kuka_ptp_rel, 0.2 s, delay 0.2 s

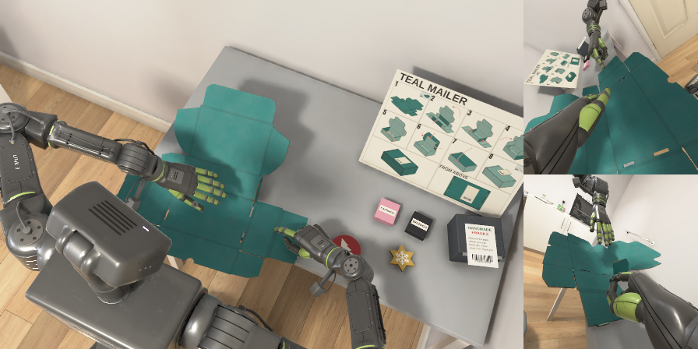R joints 4 70 -24 109 123 -44 -65, 374 -230 821, 5 42 -90, 44 80 40, 0, tips 33 78 94, 29 110 122, 6 40 64, -10 38 59, -22 37 55. L joints 88 52 -100 132 64 -49 9, 365 89 878, 18 9 -98, -27 96 4, 27, tips 55 -104 74, 26 -138 103, 4 -153 102, -18 -145 98, -40 -123 85. Torso joints 374. Base. Camera -119 -348 2136, 44 19 -88, 43 -90 1

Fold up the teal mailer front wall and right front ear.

R: PTP_REL {A1 -11.88, A2 -6.75, A3 10.93, A4 -0.85, A5 5.34, A6 -3.69, A7 -12.32}
L: PTP_REL {A1 -0.13, A2 -0.02, A3 -0.06, A4 -0.03, A5 -0.19, A6 0.06, A7 0.04}
L: GRIP(28.0)
SET_torso({t1 0.9})
